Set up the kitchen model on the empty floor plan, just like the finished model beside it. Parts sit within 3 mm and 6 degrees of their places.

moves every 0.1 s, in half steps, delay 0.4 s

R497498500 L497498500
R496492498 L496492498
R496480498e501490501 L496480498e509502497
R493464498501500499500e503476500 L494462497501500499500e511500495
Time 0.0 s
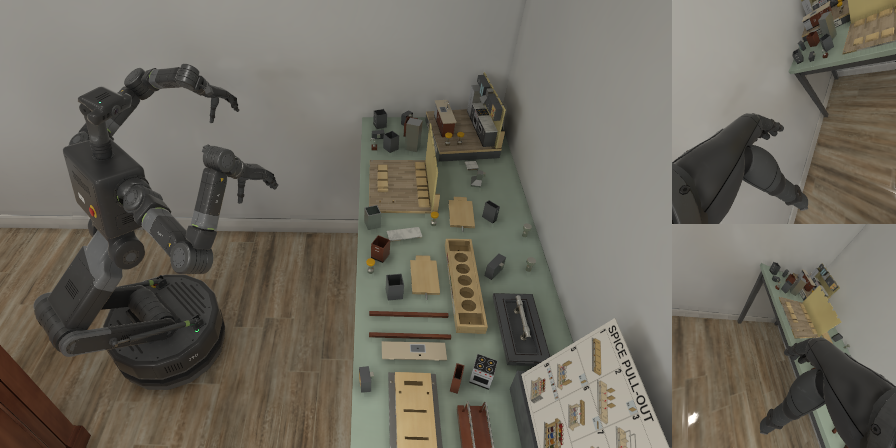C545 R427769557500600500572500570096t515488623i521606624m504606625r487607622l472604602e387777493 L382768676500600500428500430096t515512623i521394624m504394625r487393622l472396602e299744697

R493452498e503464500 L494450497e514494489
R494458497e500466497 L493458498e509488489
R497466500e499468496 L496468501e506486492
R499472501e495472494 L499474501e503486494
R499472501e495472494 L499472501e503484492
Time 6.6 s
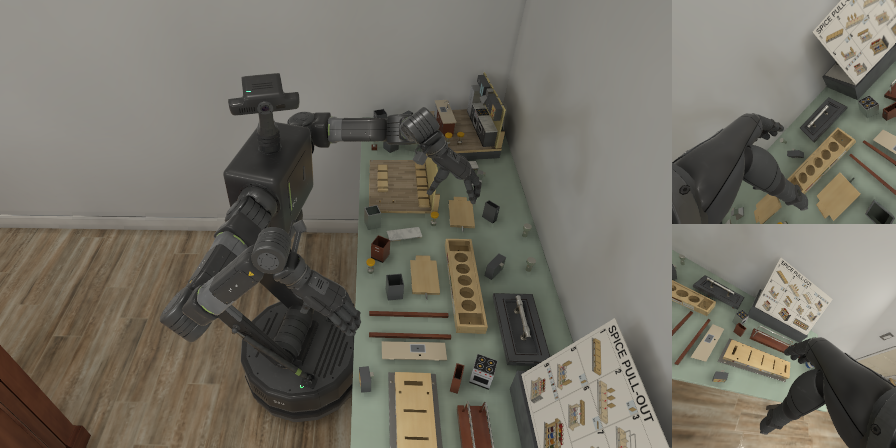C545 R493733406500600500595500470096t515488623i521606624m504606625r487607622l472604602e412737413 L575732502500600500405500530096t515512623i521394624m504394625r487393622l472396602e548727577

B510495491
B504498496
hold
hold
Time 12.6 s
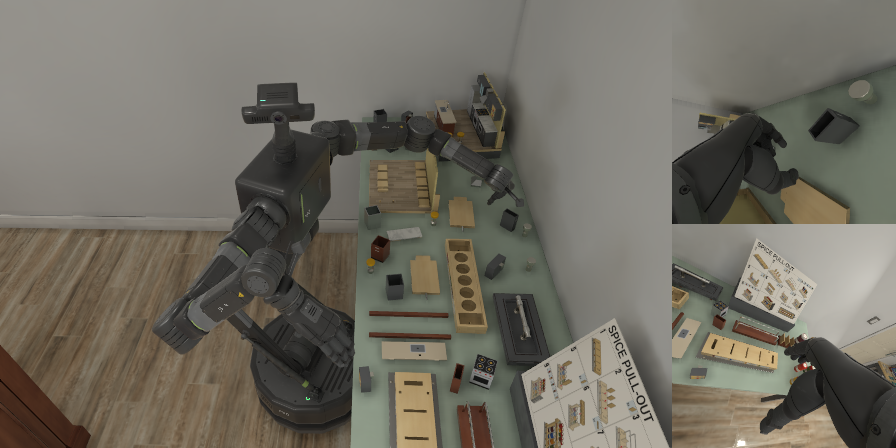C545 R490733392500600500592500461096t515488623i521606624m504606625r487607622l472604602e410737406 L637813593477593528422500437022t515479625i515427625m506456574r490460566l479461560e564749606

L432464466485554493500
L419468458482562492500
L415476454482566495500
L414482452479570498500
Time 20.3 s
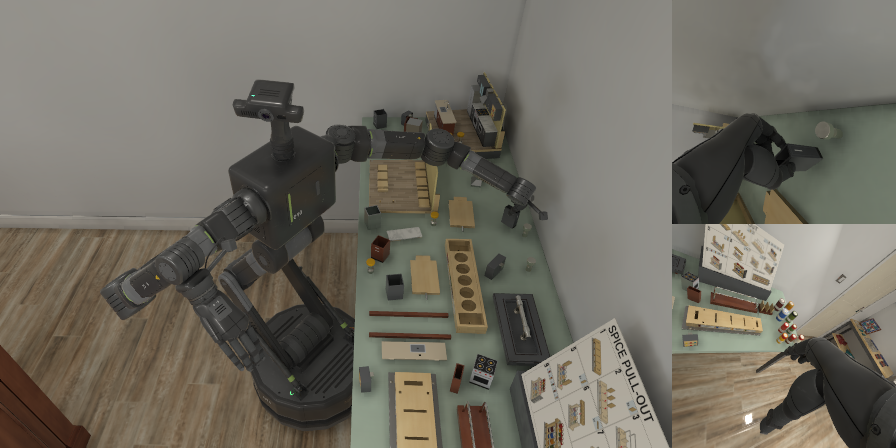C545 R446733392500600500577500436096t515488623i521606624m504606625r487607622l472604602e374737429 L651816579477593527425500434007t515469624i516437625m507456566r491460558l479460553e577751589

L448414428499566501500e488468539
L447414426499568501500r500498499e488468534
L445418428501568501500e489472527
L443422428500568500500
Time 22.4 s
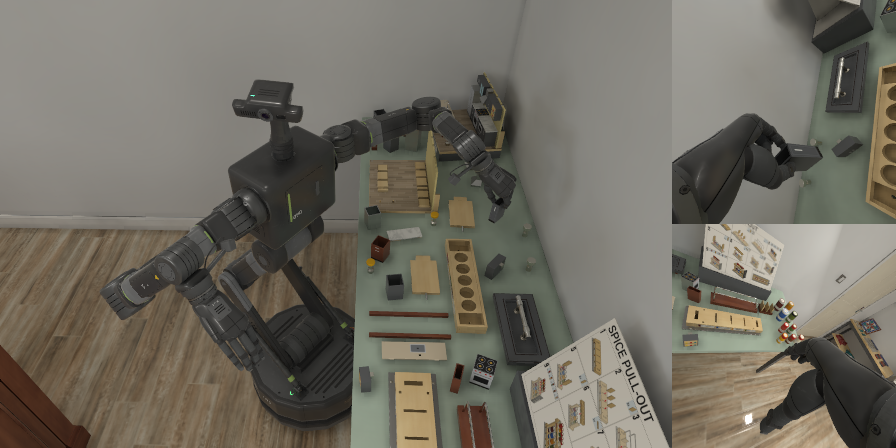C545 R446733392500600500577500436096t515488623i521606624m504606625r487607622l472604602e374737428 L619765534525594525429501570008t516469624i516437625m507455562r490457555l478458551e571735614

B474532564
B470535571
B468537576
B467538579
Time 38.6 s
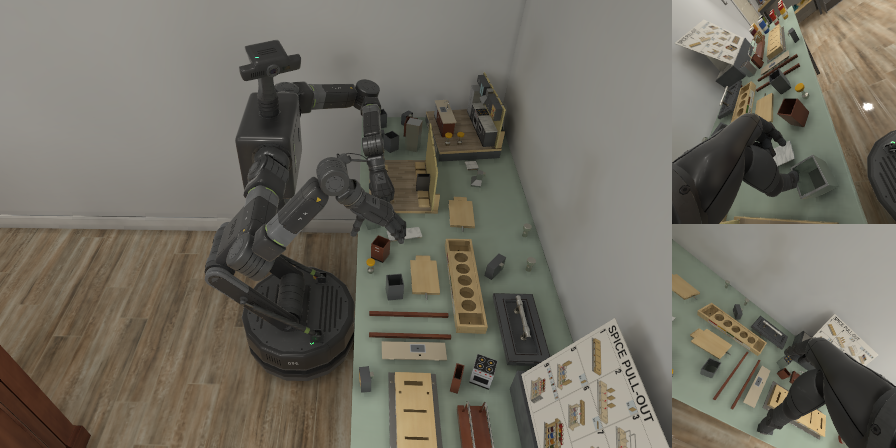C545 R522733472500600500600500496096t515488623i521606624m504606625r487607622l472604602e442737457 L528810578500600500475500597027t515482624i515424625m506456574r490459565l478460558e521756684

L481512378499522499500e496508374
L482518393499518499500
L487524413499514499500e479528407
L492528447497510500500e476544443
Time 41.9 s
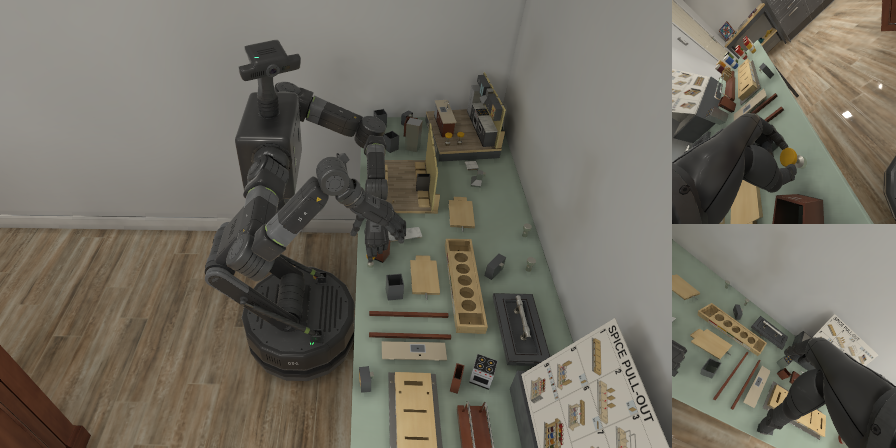C545 R522733472500600500600500496096t515488623i521606624m504606625r487607622l472604602e443736457 L522814530500600500504500600013t515473624i516433625m506456565r490459557l478459552e524764632

L536530626501478501500
L537532633501478501500
L541516637501478501500e475502628
L540506638500478500500e465492626
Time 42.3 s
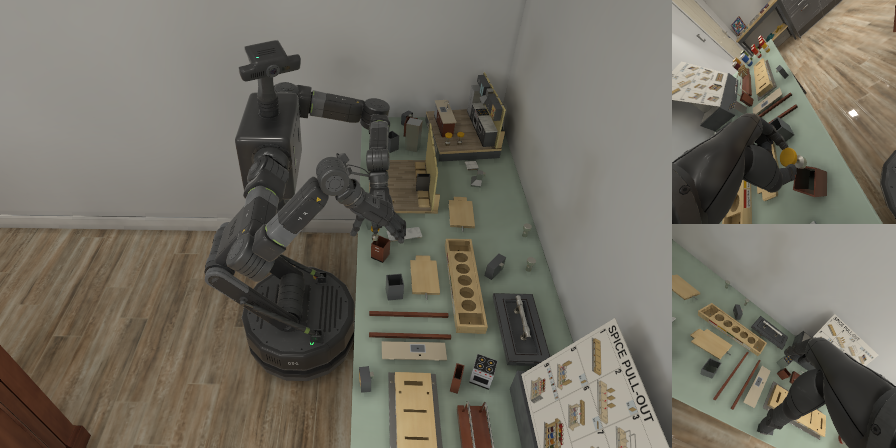C545 R522733472500600500600500496096t515488623i521606624m504606625r487607622l472604602e443737457 L526797546501600500495500600013t515473624i516433625m506455563r490458556l478458551e529754646

L539504637500476500500
L539506637501476501500
L539514634501478501500
L539522634501478501500
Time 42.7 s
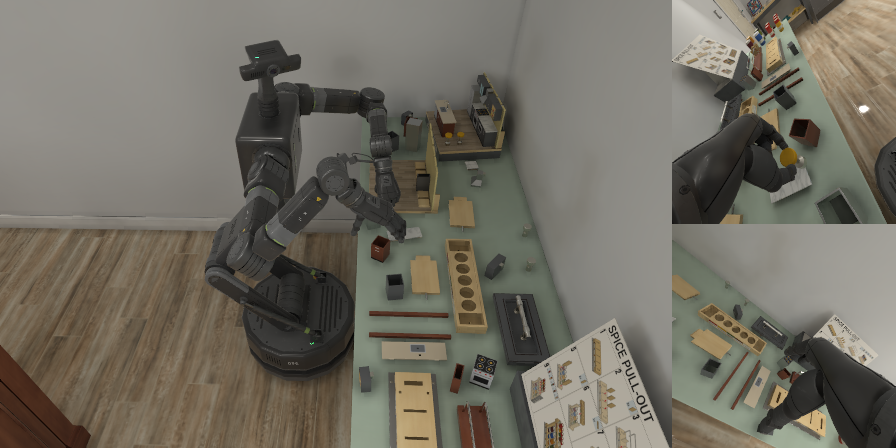C545 R522733472500600500600500496096t515488623i521606624m504606625r487607622l472604602e443737457 L534802572500600500479500598013t515473624i516433625m506455563r490457556l478458551e526757671

L533532620500480500500
L531540603500482500500e444500564
L521546568500488500500e464504537
L512544536
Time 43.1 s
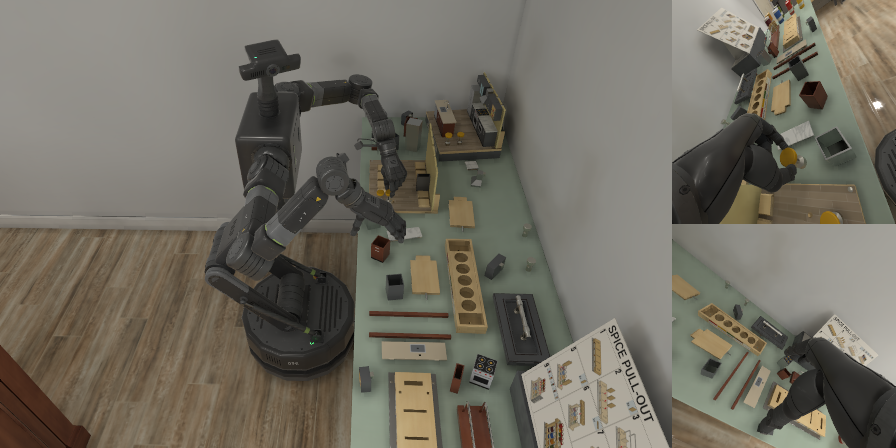C545 R522733472500600500600500496096t515488623i521606624m504606625r487607622l472604602e442737457 L541804595500600500466500594013t515473624i516433625m506455563r490457556l478458551e515755695

L503532511
L500518503
L500508500
hold
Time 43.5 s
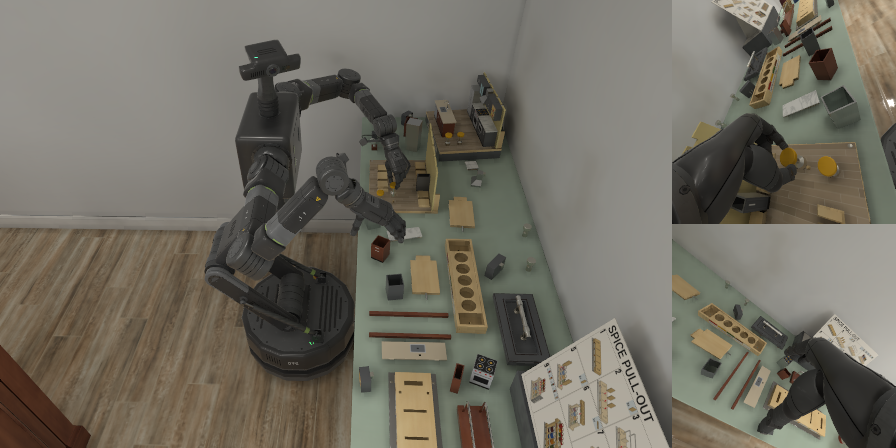C545 R521733472500600500600500496096t515488623i521606624m504606625r487607622l472604602e442737457 L547812616500600500454500589013t515473624i516433625m506455563r490457556l478458551e504756708

hold
hold
L500510500
L500520500501500501500
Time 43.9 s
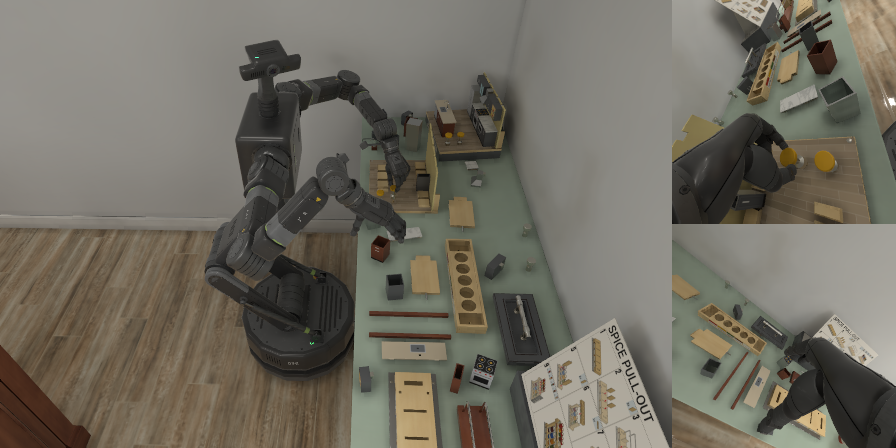C545 R522733472500600500600500496096t515488623i521606624m504606625r487607622l472604602e442737457 L547816617500600500454500589013t515473624i516433625m506455563r490457556l478458551e503758708

L500524500
L501518501
L501516501
L500516503
hold
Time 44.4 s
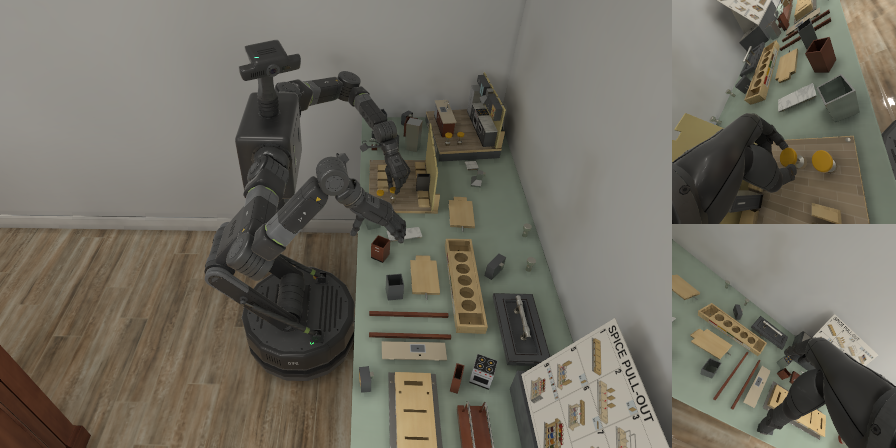C545 R522733472500600500600500496096t515488623i521606624m504606625r487607622l472604602e442737457 L547818616500600500454500589013t515473624i516433625m506455563r490457556l478458551e503759708

hold
Lt502485496
hold
hold
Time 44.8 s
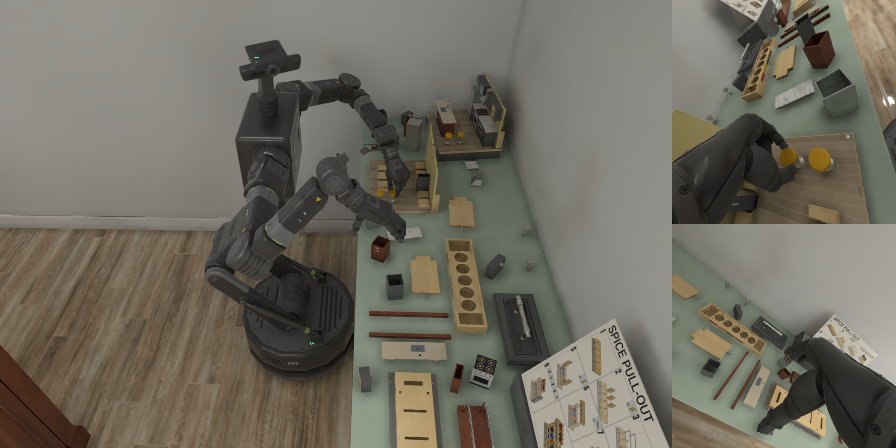C545 R522733472500600500600500496096t515488623i521606624m504606625r487607622l472604602e442737457 L547822616500600501454499589013t515473624i516434625m506455563r490457556l478458551e503760707

Lt501493498i500507498
Lt499500500i500501500
L500500503t500501500i500499500
Lt500501500i500498500
L501496501t500501500i500498500
L500490500t500499500i501500500
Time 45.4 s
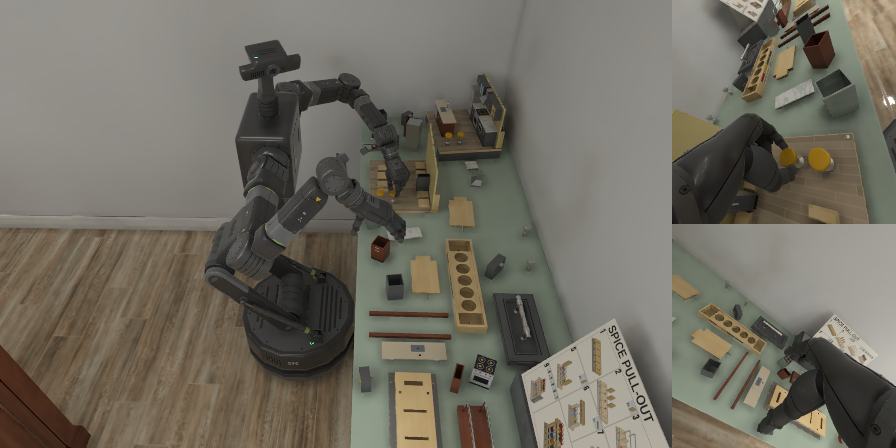C545 R521733472500600500600500496096t515488623i521606624m504606625r487607622l472604602e442737457 L547822616500600501454499589014t515473624i515433625m506455563r490457556l478458551e503760707

L499468496500502500500t500505500i500495500m500501502r500501502l500501501
L495448483500508500500t501512500i500489500m500501505r500503503
L486442444500524500500t500517500i499484500m500500506r500502506l501502505
L477450400500542500500m500500506r500501504l501501504e563486432
L470464372500554500500m500500506r500500503e576492403
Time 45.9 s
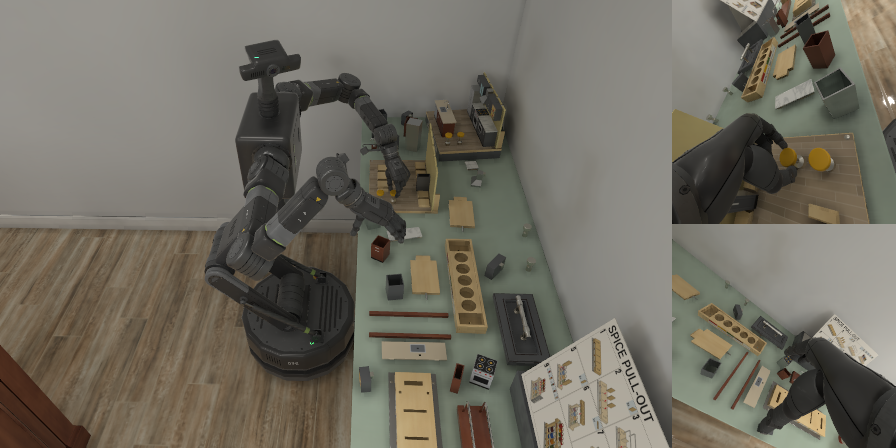C545 R522733472500600500600500496096t515488623i521606624m504606625r487607622l472604602e442737457 L547822616499600501454499589017t515475624i515431625m506455563r490457556l478458551e503760707

L468476365500558500500m500501505r500500502l501501504e572500390
L466486362499560501500r500500502l501501504e566508374
L467490363497560500500r500500502e556508364
L464496363497560500500r500500502
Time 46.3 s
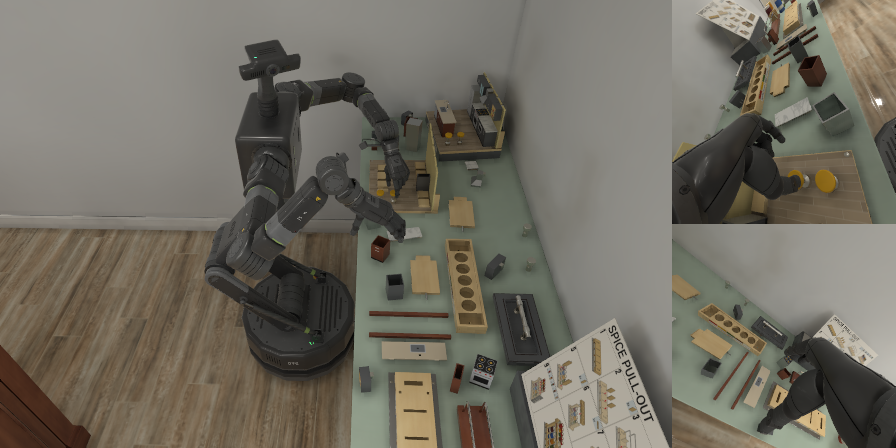C545 R521733472500600500600500496096t515488623i521606624m504606625r487607622l472604602e442737457 L545813609500600501464499593037t515488624i515417625m506455568r490460560l478460554e510757701

L465502367499558499500r500500502
L469512380499552499500
L474520400499544499500
L481522427499532501500
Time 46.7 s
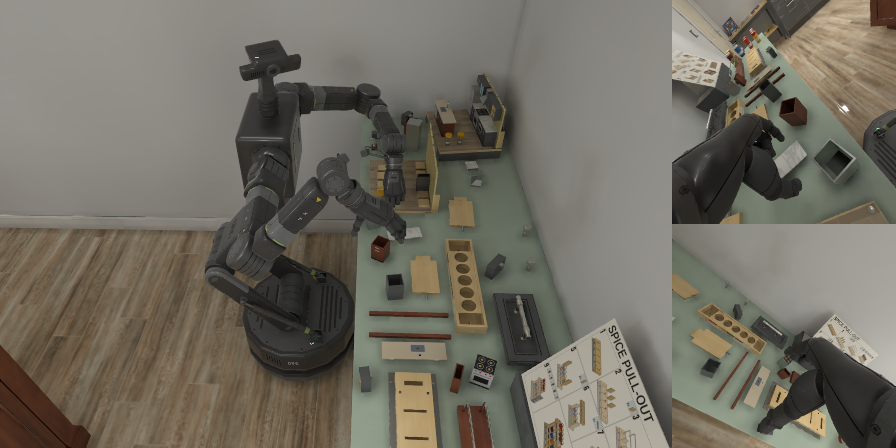C545 R522733472500600500600500496096t515488623i521606624m504606625r487607622l472604602e442737457 L539808582500600501503499600042t515493624i515414625m506456574r490460563l479461559e523758677

L489516453499520501500
L495510477499510499500
L497504491
L499500501499502499500
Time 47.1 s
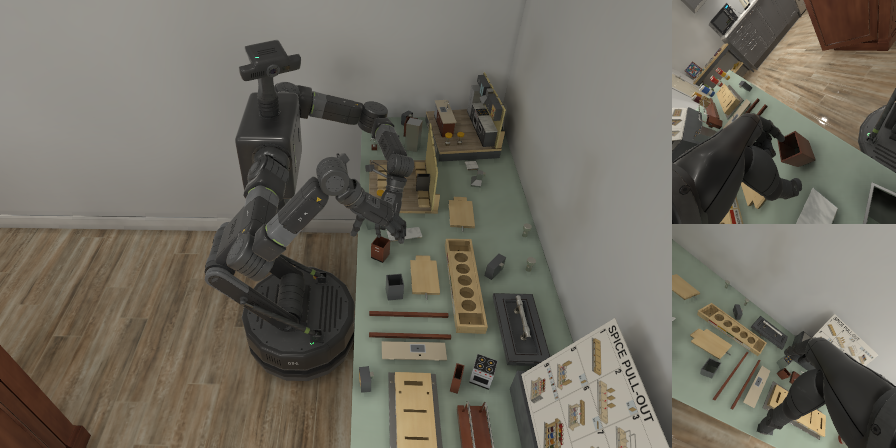C545 R522733472500600500600500496096t515488623i521606624m504606625r487607622l472604602e443737457 L533810556500600501540499592042t515493624i515414625m506456574r490460566l479461559e527761649

L499498501
L499498501500500500500
hold
hold
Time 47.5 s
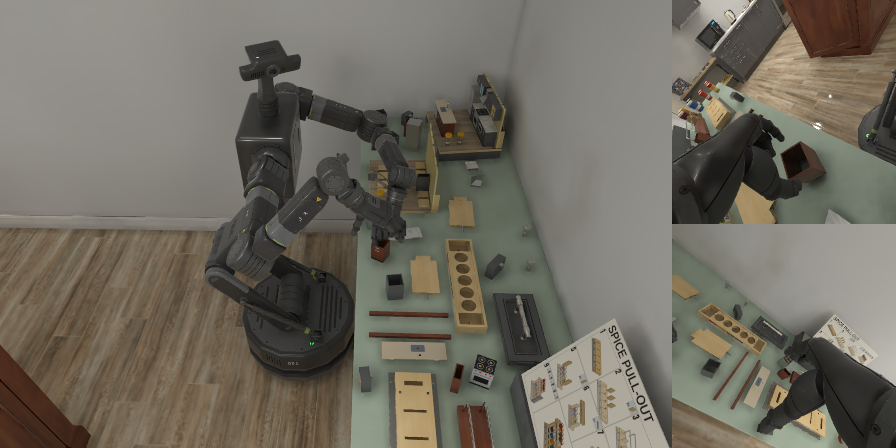C545 R522733472500600500600500496096t515488623i521606624m504606625r487607622l472604602e443736457 L531813547500600500552500585042t515493624i515414625m506456574r490460566l479461559e526763641

L500514503
L498528504t500496500i500504500e497508494
L498538504t500491500i500509500
L500532503t500497500i500503500
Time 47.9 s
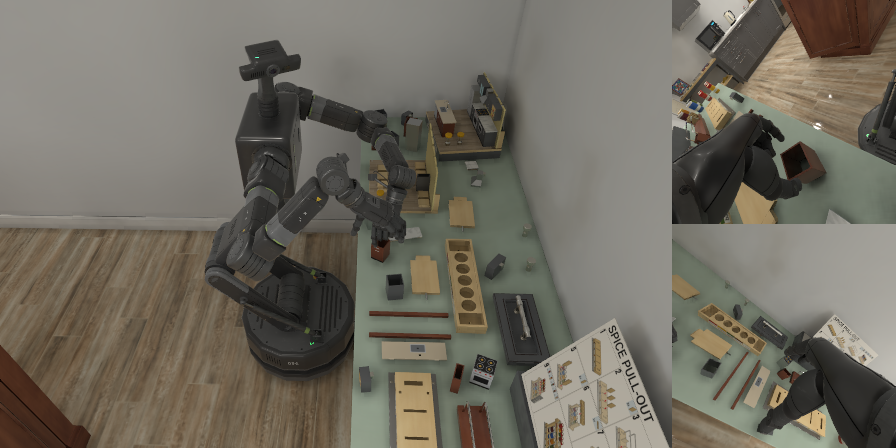C545 R522733472500600500600500496096t515488623i521606624m504606625r487607622l472604602e443737457 L531813547500600500552500585042t515493624i515414625m506456574r490460566l479461559e526763640

L500520503t501493500i501507500m500500499r500500499l500500499
Lt500497500i500504500m500500501r500500501l500500501
Li500505500m500500501r500500501l500500501
Lt500498500
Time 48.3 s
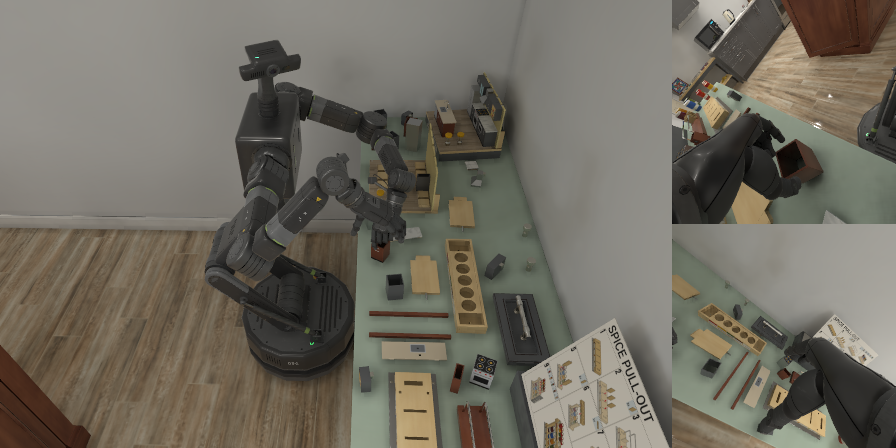C545 R522733472500600500600500496096t515488623i521606624m504606625r487607622l472604602e443736457 L531817547500600500552500585039t515491624i515416625m506456574r490460566l479461559e525765640

L499498501t501491499i501509499m500500497r500499498l500499498
Lt502484498i502515497r500500497l501500497
Lt502483498i502516497m500500497r500500497l501500497
Lt501482497i501517497m500500497r500500497l501500497
Li501517497m500500497r500500497
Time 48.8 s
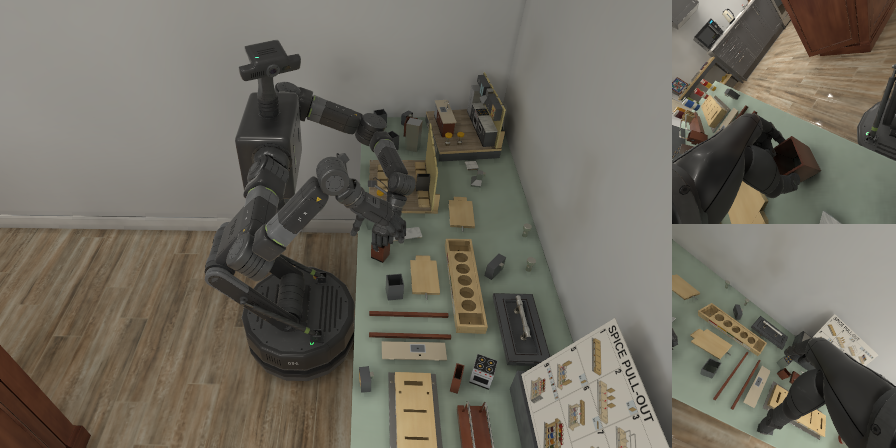C545 R522733472500600500600500496096t515488623i521606624m504606625r487607622l472604602e443737457 L531821547500600500552500585031t515485624i515423625m506457574r490460566l479461560e525766640

L500484506500502500500m500500497r500500497l500500498
L500460514500504500500m500500497r500500497l500500498
L502436537500510500500
L504422571500522500500m500500497r500499497l500499498
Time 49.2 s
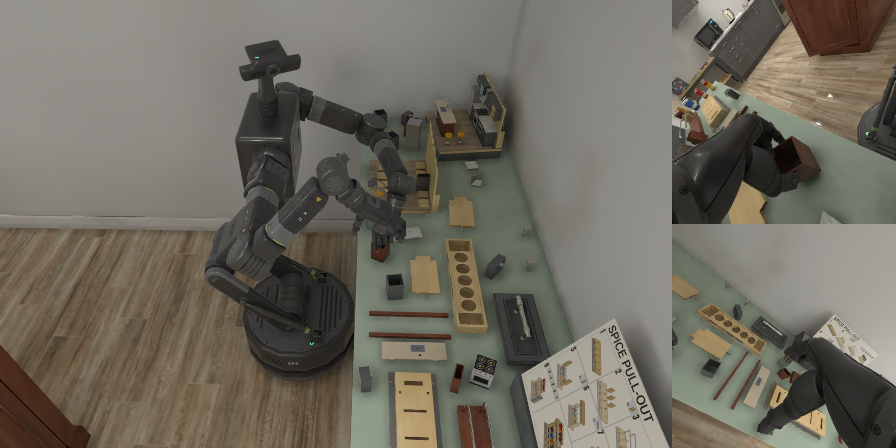C545 R522733472500600500600500496096t515488623i521606624m504606625r487607622l472604602e443737457 L531821547500600500552500585028t515484624i515424625m506456571r490460563l479461556e525766640

L507420601500532500500e514460570
L510424615500536500500m500500497l500499498e511460575
L509442623501538501500e504470576
L509466632501542501500m500499498r499499499l500499499e495488576
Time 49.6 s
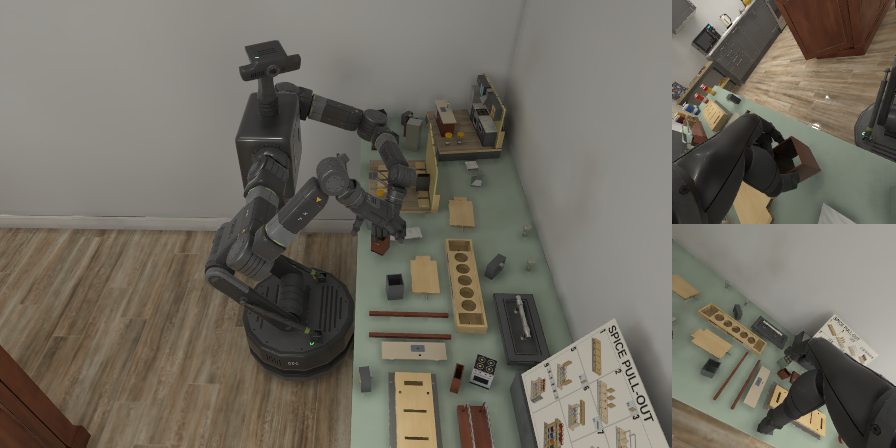C545 R522733472500600500600500496096t515488623i521606624m504606625r487607622l472604602e443737457 L531812552500600500556500583028t515484624i515424625m506456566r490460559l479461554e526763643

L509488637501544501500e488494577
L509498640501546501500e485494577
L509502640501546501500r500498499e482494574
L510504642501546501500e478494573
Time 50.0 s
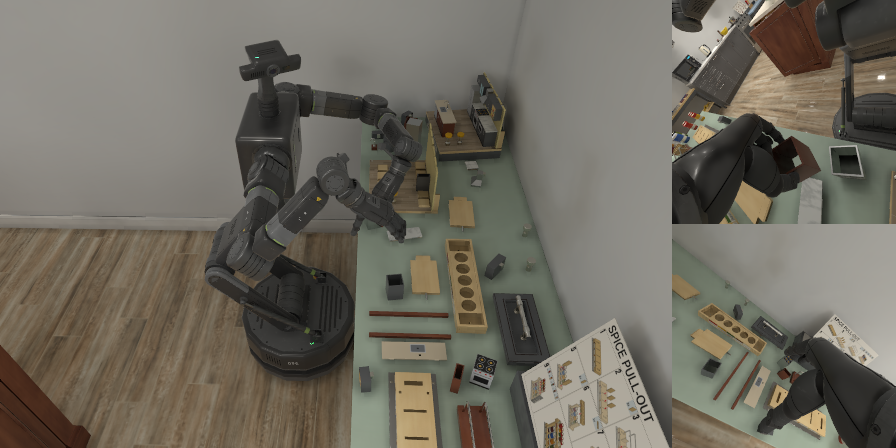C545 R522733472500600500600500496096t515488623i521606624m504606625r487607622l472604602e443737457 L533799574501600500575499566028t515484624i515424625m506456563r490459557l479459552e528756658

L510504645501546501500e475492570
L510508645501546501500e473490567
L509516637503544500500e474466566
L509524635503544500500e476450562
